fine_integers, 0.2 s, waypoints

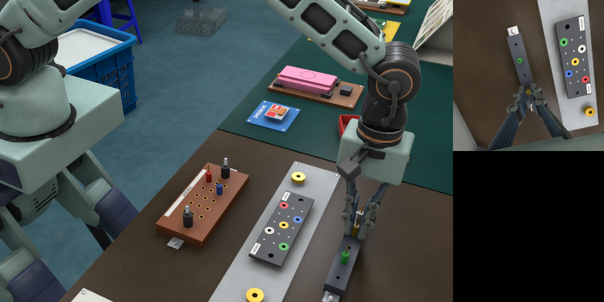R 620 111 43, 0 -1 -100, -100 -3 0, 10. Camera 684 -484 613, -37 71 -60, 88 47 0
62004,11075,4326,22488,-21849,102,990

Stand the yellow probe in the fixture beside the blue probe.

61962,11052,5326,22481,-21860,113,8
